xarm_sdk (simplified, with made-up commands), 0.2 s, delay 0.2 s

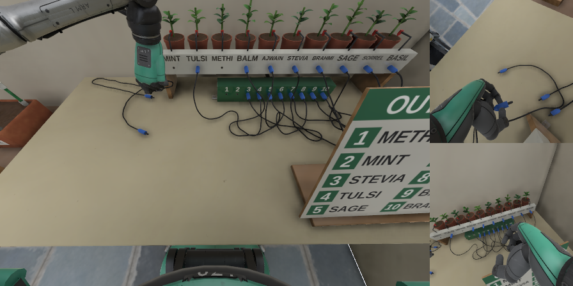R 365 -289 426, 21 61 -76, 83 -52 -20, 14, tips 17 26 106, 17 68 108, 6 43 74, -10 41 66, -22 39 60. L 591 179 137, 57 -2 -82, 79 -26 56, 2, tips 18 -34 106, 18 -57 108, 6 -45 63, -10 -43 56, -22 -42 51. Base. Head 0 43. Camera 172 0 408, 57 0 -82, 0 -100 0
right.set_servo_cartesian([365.3, -289.3, 425.7, -165.5, -38.1, 48.8])
right.set_gripper_position(127)
right.move_thumb(16.8, 26.2, 106.0)
right.move_index(17.5, 67.7, 108.0)
right.move_middle(6.1, 43.3, 74.2)
right.move_ring(-9.5, 40.7, 65.9)
right.move_little(-21.5, 39.3, 59.9)
left.set_servo_cartesian([591.3, 179.2, 137.3, 145.8, -7.9, 76.8])
left.set_gripper_position(20)
left.move_thumb(17.6, -33.8, 106.1)
left.move_index(18.4, -57.4, 108.0)
left.move_middle(6.3, -44.8, 62.7)
left.move_ring(-10.1, -42.7, 55.6)
left.move_little(-21.9, -42.1, 50.7)
base.move(0.0, 0.0, 0.0)
head.move(0.1, 42.9)

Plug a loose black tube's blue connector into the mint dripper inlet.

right.set_servo_cartesian([365.2, -289.2, 425.7, -165.5, -38.1, 48.8])
right.move_thumb(16.8, 26.7, 105.3)
right.move_index(16.6, 67.6, 107.8)
right.move_middle(6.1, 43.4, 74.3)
right.move_ring(-9.6, 40.0, 65.4)
right.move_little(-21.4, 39.3, 60.0)
left.set_servo_cartesian([594.4, 168.4, 139.4, 145.2, -9.1, 59.2])
left.set_gripper_position(4)
left.move_thumb(18.3, -39.0, 104.0)
left.move_index(19.5, -51.2, 104.8)
left.move_middle(6.4, -44.8, 62.6)
left.move_ring(-10.2, -42.6, 55.7)
left.move_little(-21.5, -42.1, 50.6)
base.move(0.1, 0.2, 0.0)
